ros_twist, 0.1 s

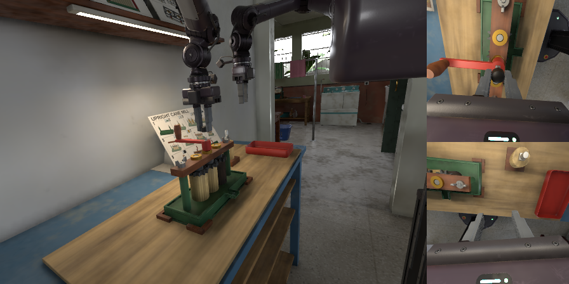R 440 -227 314, -1 0 -100, 15 -99 0, 50. L 474 11 254, -1 0 -100, -100 3 1, 23. Base. Camera 119 543 376, 51 -82 -26, -86 -50 -8

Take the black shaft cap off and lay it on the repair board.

right_twist: {linear: {x: 0.000, y: 0.000, z: 0.000}, angular: {x: 0.00, y: 0.00, z: 0.00}}
right_gripper: {position: 0.050}
left_twist: {linear: {x: -0.002, y: 0.000, z: 0.006}, angular: {x: 0.00, y: 0.00, z: 0.00}}
left_gripper: {position: 0.000}
cmd_vel: {linear: {x: 0.000, y: 0.000}, angular: {z: 0.00}}
